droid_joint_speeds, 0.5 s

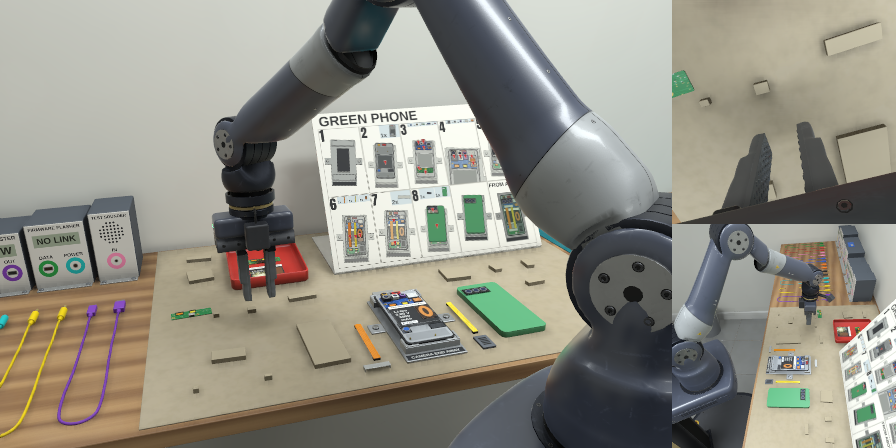R joints -8 48 76 2 59 32, 556 79 54, -5 2 -100, -42 -91 0, 24. Torso joints 469. Base. Camera -87 488 427, 71 -62 -34, -67 -74 -3

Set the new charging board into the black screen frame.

[-0.20, 0.39, -0.70, -0.06, 0.24, 0.21, 0.78, 0.000, 0.000, 0.000, 0.000]
